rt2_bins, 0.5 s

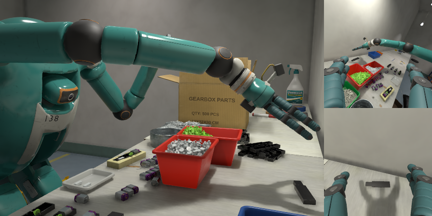R 834 -22 162, 78 16 -61, 26 -96 8, 126, tips 0 -75 145, 12 74 146, -12 74 147. L 406 271 316, 56 -82 -7, -78 -56 27, 126, tips 0 75 145, 12 -74 147, -12 -74 147. Camera 816 -807 316, -37 91 -16, 93 38 0

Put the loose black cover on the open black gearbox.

0 132 128 113 128 128 128 1 128 128 128 128 128 128 128 128 128 128 128 128 128 128 128 0 128 128 128 128 128 128 128 128 128
